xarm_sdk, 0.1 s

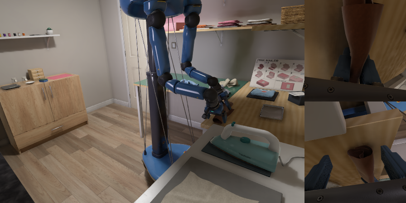R 451 -116 855, 0 53 -85, -100 -1 0, 93. L 436 122 829, 57 -5 -82, 82 2 57, 21. Base. Camera 831 -1129 1380, -63 69 -36, 76 65 -6
right.set_servo_cartesian([451.1, -115.7, 854.6, -180.0, 32.1, -89.6])
right.set_gripper_position(844)
left.set_servo_cartesian([436.3, 122.5, 829.0, 145.1, 3.1, 89.3])
left.set_gripper_position(189)
base.move(0.0, 0.0, 0.0)

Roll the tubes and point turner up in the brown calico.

left.set_servo_cartesian([435.6, 122.6, 828.0, 147.9, 2.7, 89.5])
left.set_gripper_position(162)
base.move(0.1, 0.0, 0.0)
